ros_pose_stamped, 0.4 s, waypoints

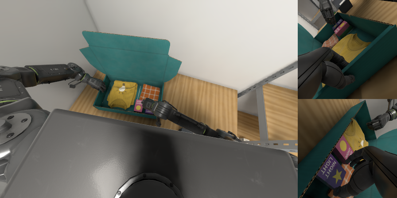R 329 42 885, 40 -16 -90, 16 98 -11, 59, tips 13 4 105, 18 75 105, 3 75 105, -10 75 102, -23 77 91. L 388 408 865, 0 -4 -100, 4 100 -4, 5, tips 13 -31 104, 18 -49 105, 3 -49 104, -11 -48 102, -24 -47 91. Base. Camera 111 13 1490, 40 7 -91, 18 -98 0
right_pose: {position: {x: 0.3294, y: 0.0418, z: 0.8853}, orientation: {x: 0.065, y: 0.973, z: -0.068, w: 0.212}}
right_gripper: {position: 0.0592}
right_thumb: {thumb_x: 0.0125, thumb_y: 0.0035, thumb_z: 0.1046}
right_index: {index_x: 0.0177, index_y: 0.0753, index_z: 0.1053}
right_middle: {middle_x: 0.0034, middle_y: 0.0753, middle_z: 0.1049}
right_ring: {ring_x: -0.0103, ring_y: 0.0754, ring_z: 0.1023}
right_little: {little_x: -0.0233, little_y: 0.0770, little_z: 0.0910}
left_pose: {position: {x: 0.3877, y: 0.4078, z: 0.8650}, orientation: {x: -0.020, y: -1.000, z: 0.020, w: 0.000}}
left_gripper: {position: 0.0052}
left_thumb: {thumb_x: 0.0130, thumb_y: -0.0315, thumb_z: 0.1037}
left_index: {index_x: 0.0177, index_y: -0.0493, index_z: 0.1053}
left_middle: {middle_x: 0.0030, middle_y: -0.0492, middle_z: 0.1039}
left_ring: {ring_x: -0.0107, ring_y: -0.0484, ring_z: 0.1025}
left_little: {little_x: -0.0235, little_y: -0.0474, little_z: 0.0915}
base: {forward: 0.0000, left: 0.0000, turn_left: 0.000}

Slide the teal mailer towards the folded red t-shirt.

right_pose: {position: {x: 0.3293, y: 0.0281, z: 0.9274}, orientation: {x: 0.069, y: 0.973, z: -0.070, w: 0.209}}
right_gripper: {position: 0.0583}
right_thumb: {thumb_x: 0.0122, thumb_y: 0.0034, thumb_z: 0.1046}
right_index: {index_x: 0.0177, index_y: 0.0750, index_z: 0.1053}
right_middle: {middle_x: 0.0034, middle_y: 0.0748, middle_z: 0.1050}
right_ring: {ring_x: -0.0102, ring_y: 0.0748, ring_z: 0.1023}
right_little: {little_x: -0.0232, little_y: 0.0773, little_z: 0.0905}
left_pose: {position: {x: 0.3828, y: 0.3993, z: 0.8648}, orientation: {x: -0.019, y: -1.000, z: 0.020, w: 0.000}}
left_gripper: {position: 0.0000}
left_thumb: {thumb_x: 0.0132, thumb_y: -0.0453, thumb_z: 0.0981}
left_index: {index_x: 0.0173, index_y: -0.0423, index_z: 0.1029}
left_middle: {middle_x: 0.0031, middle_y: -0.0454, middle_z: 0.1017}
left_ring: {ring_x: -0.0107, ring_y: -0.0473, ring_z: 0.1024}
left_little: {little_x: -0.0223, little_y: -0.0454, little_z: 0.0907}
